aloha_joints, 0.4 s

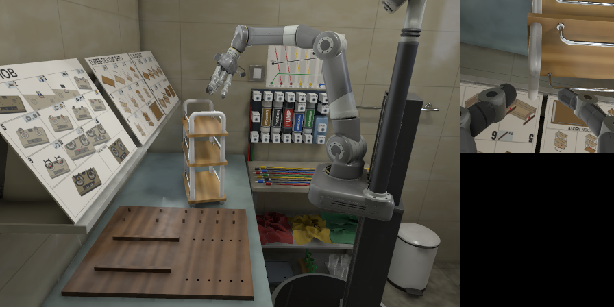R joints 33 13 17 78 -1 82 -169, 673 -81 445, 44 31 -84, -58 82 0, 49, tips 0 -37 176, 30 121 160, 0 35 178, -30 118 162. Torso joints 694. Camera 68 1226 647, 34 -88 -33, -93 -37 3
[0.571, 0.233, 0.304, 1.369, -0.013, 1.428, -2.958, 0.32, 0.000, -0.037, 0.176, 0.030, 0.121, 0.160, 0.000, 0.035, 0.178, -0.030, 0.118, 0.162, 0.694]

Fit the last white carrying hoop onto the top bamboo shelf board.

[0.885, 0.164, 0.577, 1.451, -0.035, 1.461, -3.006, 0.33, 0.000, -0.038, 0.176, 0.030, 0.124, 0.157, 0.000, 0.035, 0.178, -0.030, 0.124, 0.158, 0.694]
